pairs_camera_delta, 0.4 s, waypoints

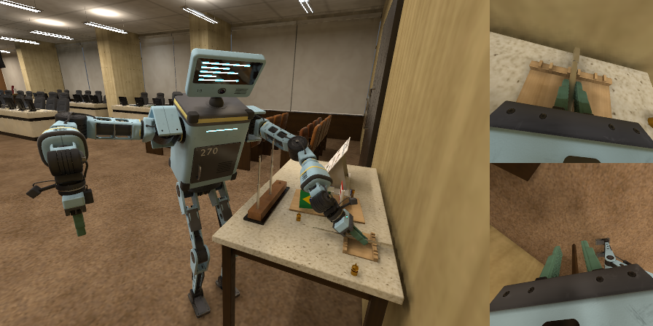R -495 195 696, -2 95 30, -59 -25 77, 38. L 457 297 889, 72 68 -14, -41 27 -87, 11. Base. Camera 568, 2 -95 -31

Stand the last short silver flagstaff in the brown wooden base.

L: position x=+0 y=-2 z=-1 rotation rx=+0.0 ry=-0.1 rz=-0.1 grip=-4
